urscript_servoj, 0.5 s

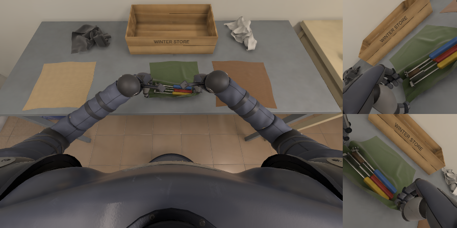R joints 25 32 -45 120 17 -87 48, 472 -120 48, -5 0 -100, 99 9 -5, 0, tips 15 52 119, 21 56 125, 3 57 125, -13 50 122, -27 52 110. L joints 26 33 -49 120 11 -83 51, 481 111 50, 5 0 -100, -99 10 -5, 46, tips 15 -17 124, 21 -77 125, 4 -77 125, -13 -78 122, -27 -80 110. Torso joints 709. Base. Head 0 66. Camera 110 0 597, 41 0 -91, 0 -100 0
servoj([0.4383, 0.5517, -0.7924, 2.0857, 0.2895, -1.5231, 0.8292]) # right
rq_move(255) # right
set_thumb([0.015, 0.052, 0.119]) # right
set_index([0.021, 0.056, 0.125]) # right
set_middle([0.003, 0.057, 0.125]) # right
set_ring([-0.013, 0.050, 0.122]) # right
set_little([-0.027, 0.052, 0.110]) # right
servoj([0.4541, 0.5675, -0.8614, 2.0934, 0.1981, -1.4508, 0.8880]) # left
rq_move(134) # left
set_thumb([0.015, -0.017, 0.124]) # left
set_index([0.021, -0.077, 0.125]) # left
set_middle([0.004, -0.077, 0.125]) # left
set_ring([-0.013, -0.078, 0.122]) # left
set_little([-0.027, -0.080, 0.110]) # left
set_torso([0.709])
set_base([0.000, 0.000, 0.0000])
set_head([0.0011, 1.1502])

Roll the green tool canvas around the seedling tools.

set_thumb([0.021, 0.078, 0.102]) # right
set_index([0.020, 0.034, 0.114]) # right
set_middle([0.005, 0.044, 0.120]) # right
set_ring([-0.013, 0.051, 0.122]) # right
servoj([0.4221, 0.5325, -0.8767, 2.0202, 0.1390, -1.4224, 0.9274]) # left
rq_move(127) # left
set_thumb([0.015, -0.015, 0.124]) # left
set_middle([0.004, -0.079, 0.125]) # left
set_little([-0.027, -0.081, 0.110]) # left
set_base([0.000, 0.000, -0.0002])
